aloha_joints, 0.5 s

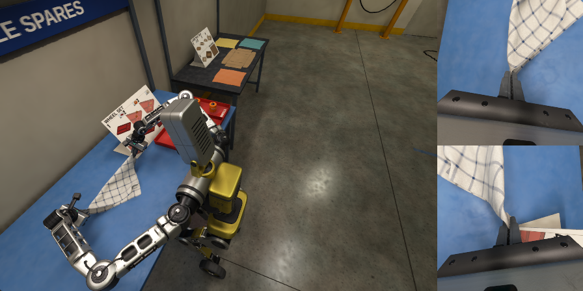R joints 123 24 -125 93 -67 45 -35, 531 -51 87, 32 31 -89, 94 0 34, 2. L joints 93 68 -86 88 -71 70 -77, 523 327 86, 33 -43 -84, -93 -1 -36, 2. Torso joints 314. Base. Camera -219 475 1005, 25 -63 -74, -93 -37 0
[1.628, 1.192, -1.501, 1.527, -1.237, 1.222, -1.347, 0.02, 2.143, 0.423, -2.182, 1.630, -1.166, 0.783, -0.609, 0.02, 0.314, 0.000, 0.000, 0.000]

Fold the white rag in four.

[1.629, 1.193, -1.501, 1.528, -1.237, 1.223, -1.346, 0.03, 2.068, 0.372, -2.187, 1.566, -1.160, 0.797, -0.623, 0.00, 0.314, 0.000, 0.000, 0.000]
